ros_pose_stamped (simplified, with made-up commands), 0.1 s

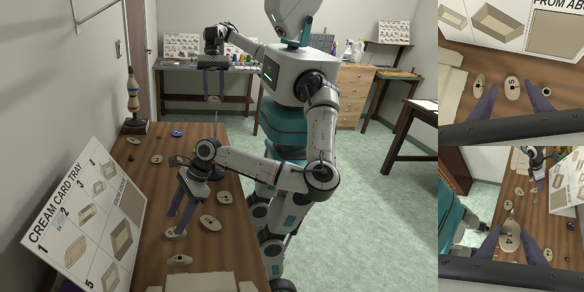R 353 -15 317, -2 56 -83, 100 3 -1, 51. L 498 397 56, 37 13 -92, 34 -94 0, 66. Base. Camera 472 1015 667, -13 -87 -48, -99 11 7
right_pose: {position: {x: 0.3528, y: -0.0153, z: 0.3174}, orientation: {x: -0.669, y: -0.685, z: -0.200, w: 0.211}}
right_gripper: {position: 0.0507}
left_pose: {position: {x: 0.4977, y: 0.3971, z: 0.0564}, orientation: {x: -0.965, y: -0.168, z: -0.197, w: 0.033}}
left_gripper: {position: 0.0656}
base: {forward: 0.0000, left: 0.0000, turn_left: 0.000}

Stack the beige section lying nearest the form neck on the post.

right_pose: {position: {x: 0.3538, y: -0.0051, z: 0.3233}, orientation: {x: -0.661, y: -0.689, z: -0.202, w: 0.216}}
right_gripper: {position: 0.0413}
left_pose: {position: {x: 0.4975, y: 0.3967, z: 0.0564}, orientation: {x: -0.965, y: -0.168, z: -0.197, w: 0.033}}
base: {forward: -0.0001, left: 0.0000, turn_left: 0.000}
